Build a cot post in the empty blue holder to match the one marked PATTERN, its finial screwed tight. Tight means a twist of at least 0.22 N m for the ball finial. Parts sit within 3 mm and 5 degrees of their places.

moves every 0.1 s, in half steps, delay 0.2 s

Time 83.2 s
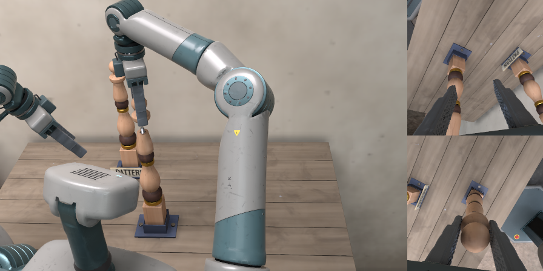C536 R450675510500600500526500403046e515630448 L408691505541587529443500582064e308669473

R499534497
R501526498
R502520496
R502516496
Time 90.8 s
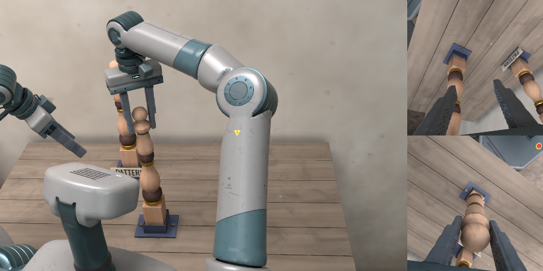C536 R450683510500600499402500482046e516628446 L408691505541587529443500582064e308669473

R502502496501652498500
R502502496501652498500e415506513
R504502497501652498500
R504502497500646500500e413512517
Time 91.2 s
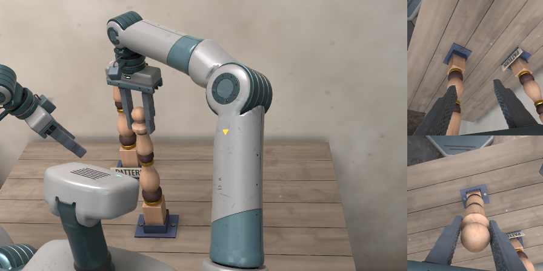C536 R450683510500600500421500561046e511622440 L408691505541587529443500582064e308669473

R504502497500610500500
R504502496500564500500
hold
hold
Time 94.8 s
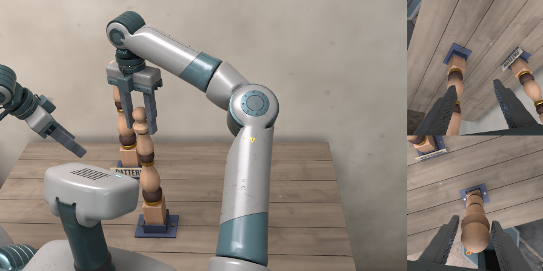C536 R450683510500600500593500463056e519648462 L408691505541587529443500582064e308669473

R500500496499496502485
hold
hold
hold
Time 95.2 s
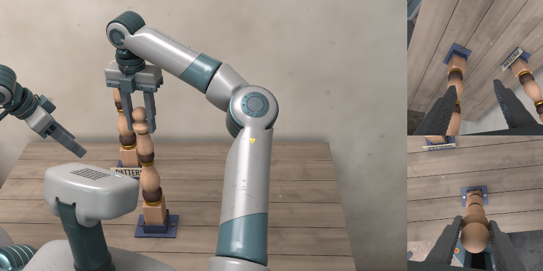C536 R450683510500600500595500470046e519649462 L408691505541587529443500582064e308669473

R498502495502522501500e448500510
R500502496502566501500
R500502496502608501500e447484498
R500502496502636501500
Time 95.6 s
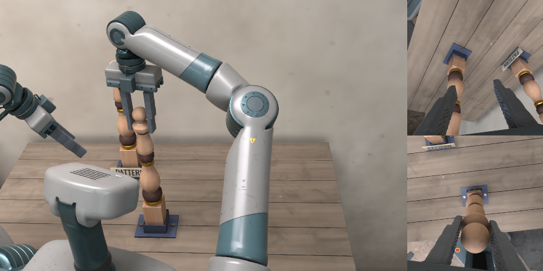C536 R450683510500600500588500453046e519647461 L408691505541587529443500582064e308669473

R500502496500646500500e442488500
R500502496500650500500
R502502496500652500500e440490503
R502502496500652500500
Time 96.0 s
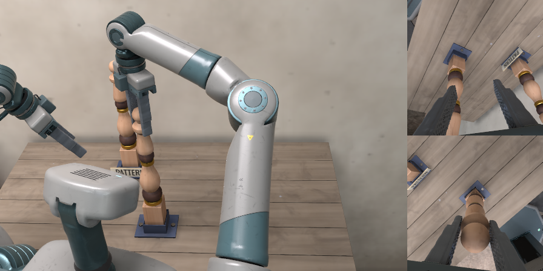C536 R450683510500600500528500404046e519641457 L408691505541587529443500582064e308669473

R502502496500652500500
R502502496500652500500e434496507
R502502496500652500500
R502502496500652500500e428494504
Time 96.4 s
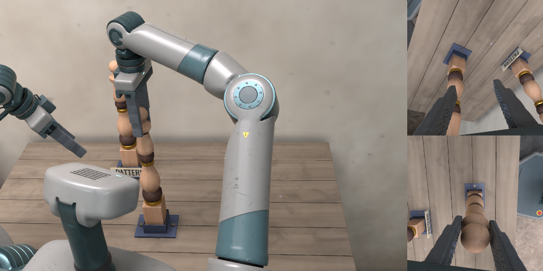C536 R450683510500600500457500410046e519635452 L408691505541587529443500582064e308669473

R502502496502652501500
R502502496501652498500e425498507
R502502496501650498500
R502502496501650498500e419502513
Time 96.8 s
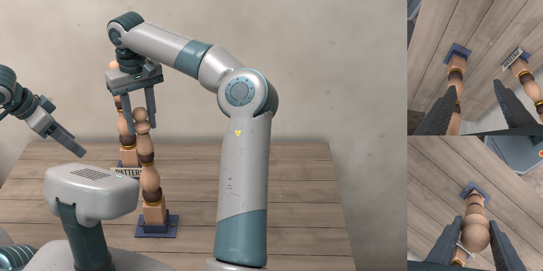C536 R450683510500600500404500472046e516629446 L408691505541587529443500582064e308669473

R502502496501650498500
R504502497501652498500e415504513
R504502497500652500500
R504502497500652500500e411510516
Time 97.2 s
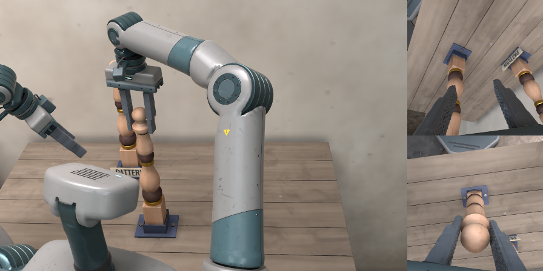C536 R450684510500600500415500552046e511623440 L408691505541587529443500582064e308669473

R504502497500630500500
R504502497500588500500
hold
hold
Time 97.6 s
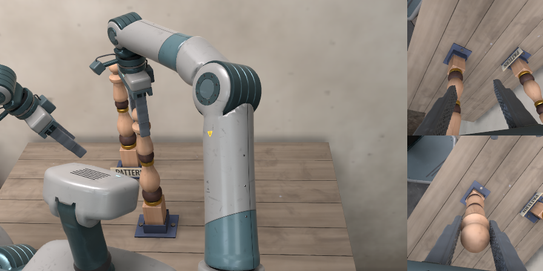C536 R450684510500600500475500597046e505618434 L408691505541587529443500582064e308669473

hold
hold
hold
R502500496501500498510
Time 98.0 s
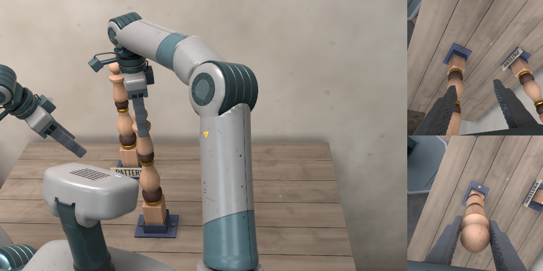C536 R450684511500600500478500598046e505618434 L408691505541587529443500582064e309669473

hold
hold
hold
R506502496500494500500
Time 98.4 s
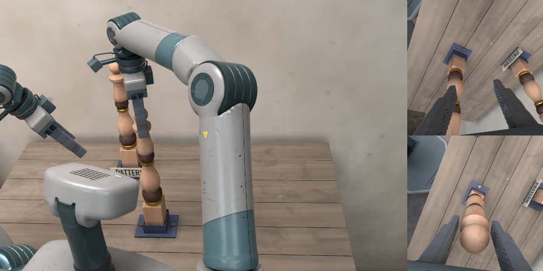C536 R450683510500600500478500598056e505617434 L408691505541587529443500582064e308669473

R505502498499458502500
R504502497499412502500
R504502497499376502500
R505502498500358500500e493578595
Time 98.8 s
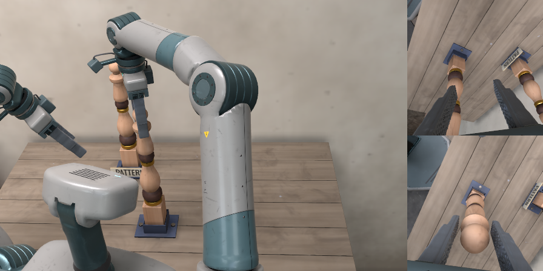C536 R450683510500600500461500592056e507619436 L408691505541587529443500582064e308669473

R504502497500352500500
R503502495500350500500e477574585
R503502495500350500500
R502502496500348500500e469574579
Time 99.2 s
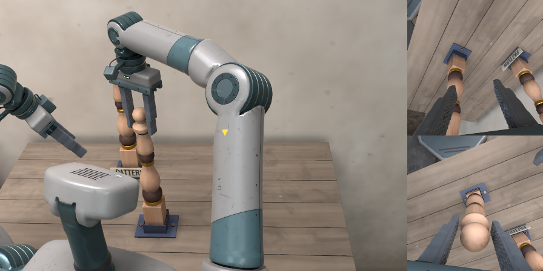C536 R450683510500600500407500536056e514625443 L408691505541587529443500582064e308669473

R502502496500348500500
R502502496500348500500e462572575
R502502496500350500500
R502502496500350500500e457568568
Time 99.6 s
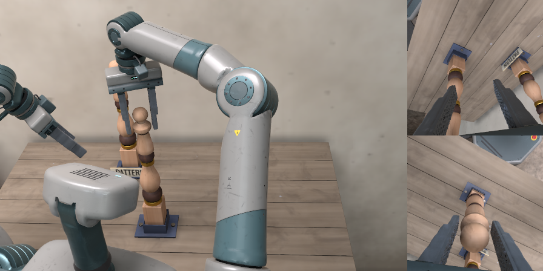C536 R450683510500600500411500455056e517631449 L408691505541587529443500582064e308669473

R502502496500350500500
R502502496500348500500e451566563
R502502496500348500500
R502502496500348500500e447562556
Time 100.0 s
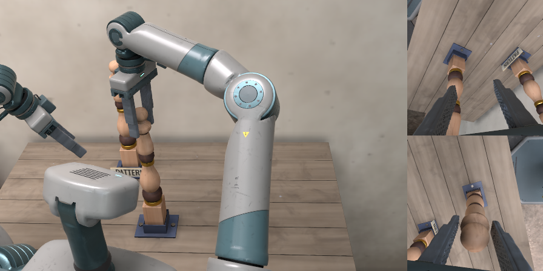C536 R450683510500600500483500401056e520637454 L408691505541587529443500582064e308669473

R500502496500350500500
R500502496500350500500e444556548
R500502496500348500500
R500502496500354500500e443552543
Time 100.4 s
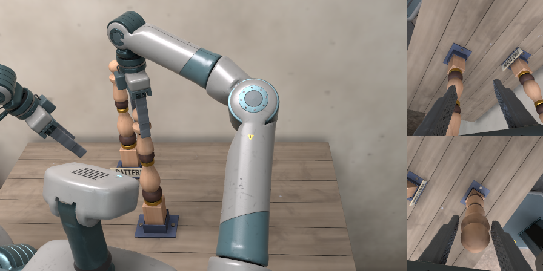C536 R450683510500600500553500415056e520643459 L408691505541587529443500582064e308669473

R500502496500390500500
R500502496500436500500
hold
R500502496499492502485
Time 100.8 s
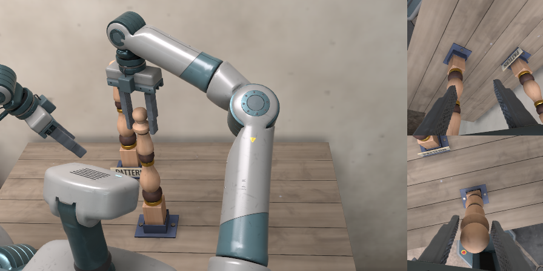C536 R450683510500600500594500466056e520647461 L408691505541587529443500582064e308669473

hold
hold
hold
R500502496502506501500
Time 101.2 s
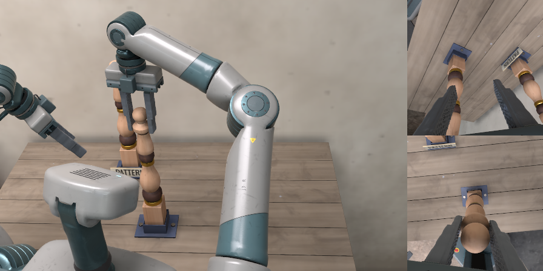C536 R450684510500600500595500470046e520648462 L408691505541587529443500582064e308669473

R500502496502542501500e448500510
R500502496502588501500
R500502496500626500500e445484497
R502502496500644500500
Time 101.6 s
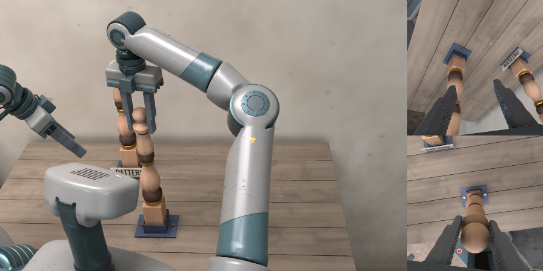C536 R450684510500600500588500453046e520646460 L408691505541587529443500582064e308669473

R502502496500648500500
R502502496500650500500e440492503
R502502496500652500500
R502502496500652500500
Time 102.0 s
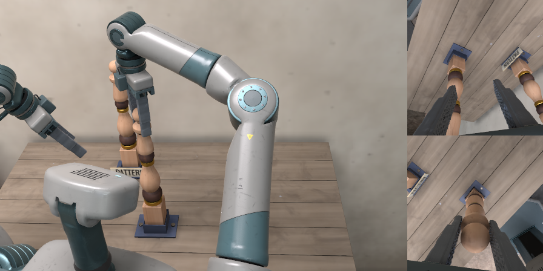C536 R450684510500600500518500402046e520640456 L408691505541587529443500582064e308669473

R502502496500652500500e435494505
R502502496500652500500
R502502496501652498500e428492504
R502502496501652498500
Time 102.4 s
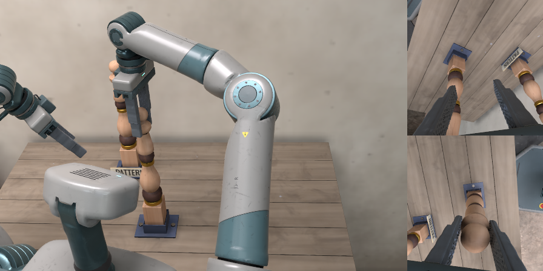C536 R450684510500600499447499415046e518634451 L408691505541587529443500582064e308669473

R504502497501650498500e424498509
R504502497501650498500
R504502497501652498500e419500509
R504502497501652498500
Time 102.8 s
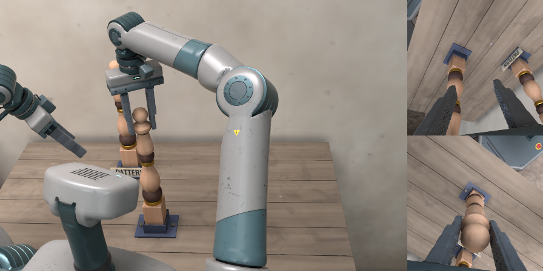C536 R450684510500600499402500482046e515627445 L408691505541587529443500582064e308669473

R504502497501652498500e415502513
R504502497501652498500
R504502497501652498500e409510517
R504502497501646498500
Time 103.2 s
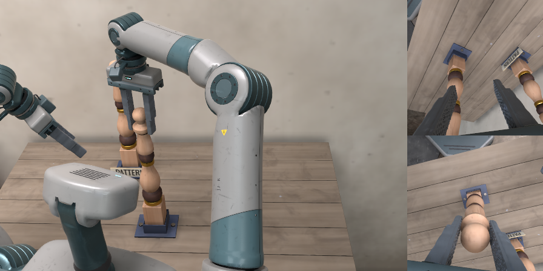C536 R450684510500600500421500561046e510621439 L408691505541587529443500582064e308669473

R504502497500610500500
R504500497500564500500
hold
hold
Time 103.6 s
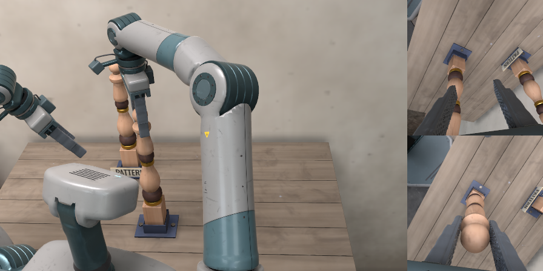C536 R450684510500600500475500597046e505618434 L408691505541587529443500582064e308669473

hold
hold
hold
R504500496500500500510
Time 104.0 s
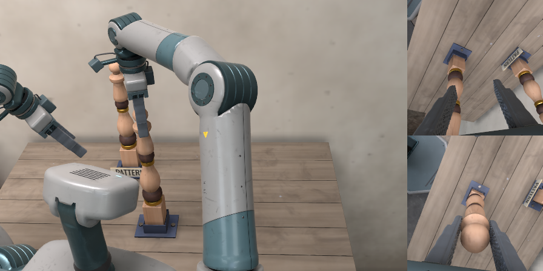C536 R450684511500600500478500598046e505617434 L408691505541587529443500582064e309669473

hold
hold
R504502497
R504504497500480500500
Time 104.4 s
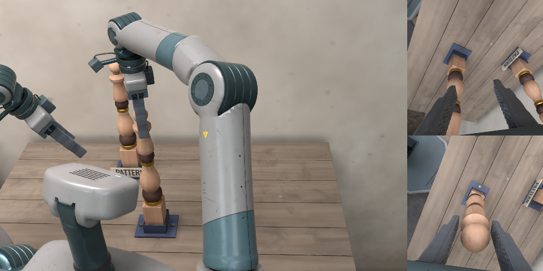C536 R450684510500600500478500598056e505617434 L408691505541587529443500582064e308669473

R504502497500436500500
R504502497500392500500e489568589
R504502497500364500500
R505502498500354500500e489576593
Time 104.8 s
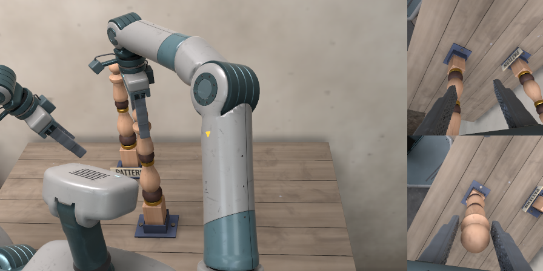C536 R450684510500600500453500588056e508619436 L408691505541587529443500582064e308669473

R504504497500350500500
R502502496500350500500e479578586
R500502496500348500500
R502502496500348500500e469574580
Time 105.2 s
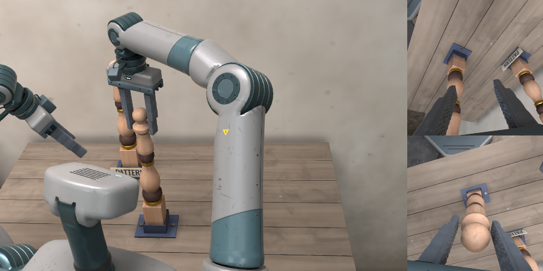C536 R450684510500600500401500516056e514625443 L408691505541587529443500582064e308669473

R502502496500348500500
R504502497500350500500e461570572
R502502496500350500500
R502502496500350500500e455568567
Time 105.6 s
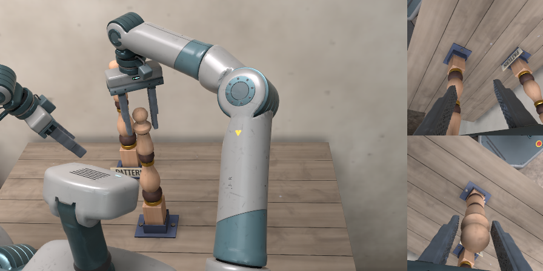C536 R450684510500600500416500446056e518631449 L408691505541587529443500582064e308669473

R500502496500348500500
R500502496500348500500e451566563
R500502496500348500500
R502502496500350500500e447560556
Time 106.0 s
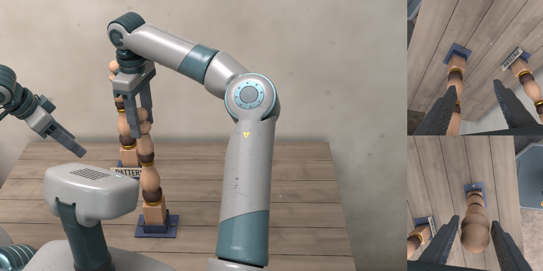C536 R450684510500600500484500401056e520638454 L408691505541587529443500582064e308669473

R502502496500350500500
R502502496500350500500e444556550
R500502496500348500500
R498502495500368500500
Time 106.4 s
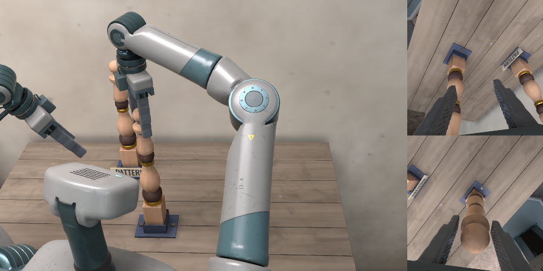C536 R450684510500600500562500421056e520644459 L408691505541587529443500582064e308669473

R498502495500412500500
hold
hold
R500500496500498500485
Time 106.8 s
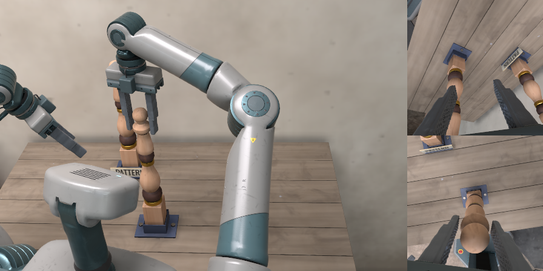C536 R450684510500600500595500468056e520648462 L408691505541587529443500582064e308669473

hold
hold
hold
R502500496502520501500e450502511
